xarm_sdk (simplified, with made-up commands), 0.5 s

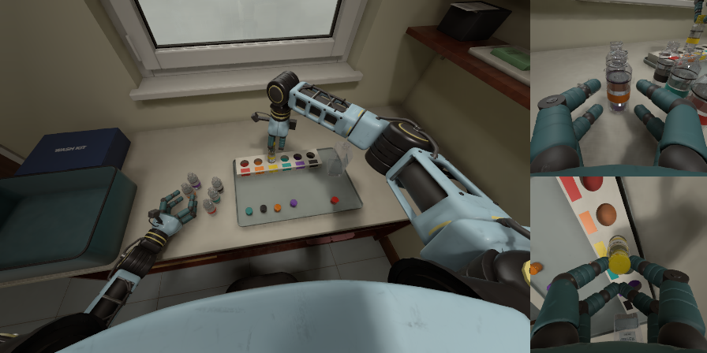R 571 -119 125, 3 1 -100, 94 -34 3, 18, tips 18 -16 130, 19 18 131, -19 5 127, -19 -5 127. L 442 227 40, 89 -42 -17, -42 -91 1, 41, tips 18 29 131, 19 -29 131, -19 -29 131, -19 29 131. Base. Head -8 56. Camera 123 -10 603, 55 -8 -83, -14 -99 0
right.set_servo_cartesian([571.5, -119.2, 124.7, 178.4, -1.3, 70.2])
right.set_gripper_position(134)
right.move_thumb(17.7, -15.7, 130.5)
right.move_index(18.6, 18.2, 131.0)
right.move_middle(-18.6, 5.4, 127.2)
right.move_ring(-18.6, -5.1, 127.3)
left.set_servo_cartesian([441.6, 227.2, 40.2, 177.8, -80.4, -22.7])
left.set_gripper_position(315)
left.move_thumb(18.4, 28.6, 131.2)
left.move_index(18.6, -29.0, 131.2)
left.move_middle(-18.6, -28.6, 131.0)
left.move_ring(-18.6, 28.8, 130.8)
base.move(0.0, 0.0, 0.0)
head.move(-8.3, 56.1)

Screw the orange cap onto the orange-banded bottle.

right.set_servo_cartesian([571.6, -119.4, 114.2, 178.3, -1.4, 70.2])
right.set_gripper_position(23)
right.move_thumb(17.8, 2.4, 122.5)
right.move_index(19.6, -11.8, 115.0)
right.move_middle(-18.6, -11.6, 117.2)
right.move_ring(-18.6, 12.0, 117.2)
left.set_servo_cartesian([455.0, 221.1, 38.7, 177.9, -80.4, -22.7])
left.set_gripper_position(312)
left.move_thumb(18.4, 28.4, 131.2)
left.move_index(18.6, -28.7, 131.2)
left.move_middle(-18.6, -28.4, 131.0)
left.move_ring(-18.6, 28.5, 130.8)
base.move(-0.2, -0.2, 0.0)
